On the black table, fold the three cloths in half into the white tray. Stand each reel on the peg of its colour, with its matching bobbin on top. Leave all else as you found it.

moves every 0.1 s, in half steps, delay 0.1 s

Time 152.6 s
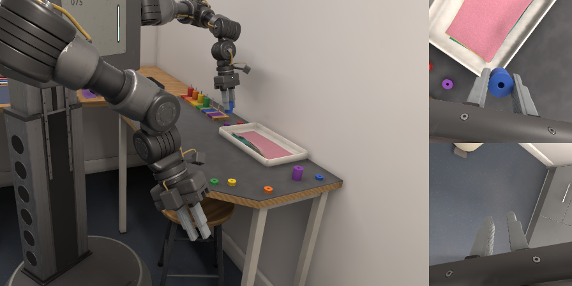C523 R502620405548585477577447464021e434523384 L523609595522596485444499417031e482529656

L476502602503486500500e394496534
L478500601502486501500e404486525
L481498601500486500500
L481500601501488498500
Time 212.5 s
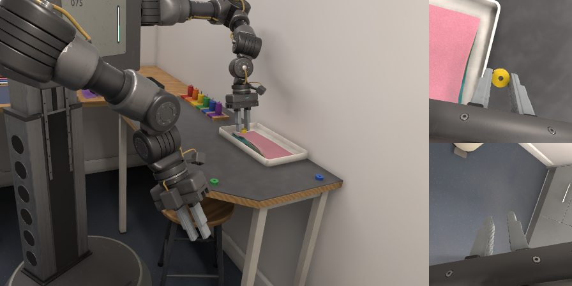C523 R502620405548585477577447464021e434523384 L535616557515597479417500444025e520523625

L501492605500484500500
L499494605500484500500
L494494604500484500500
L490494606501484498500
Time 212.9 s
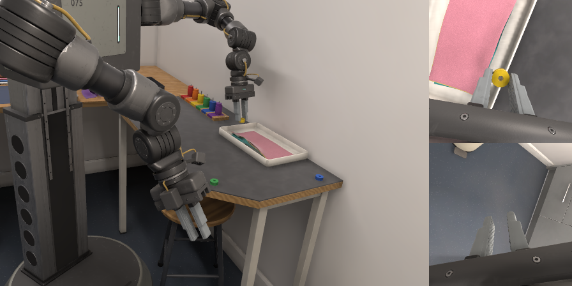C523 R502620405548585477577447464021e434523384 L535615580517596480425500434025e502525644

L489494605501486498500
L486496605502486501500e405518549
L485498607502484501500
L481498604500484500500
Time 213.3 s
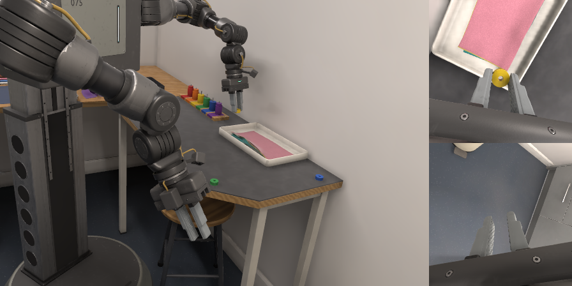C523 R502620405548585477577447464021e434523384 L532613603519597482432500426025e481529656

L476498605500484500500
L471498601500484500500e415510521
L468500601501484498500e416508516
L467500600501484498500e423504512
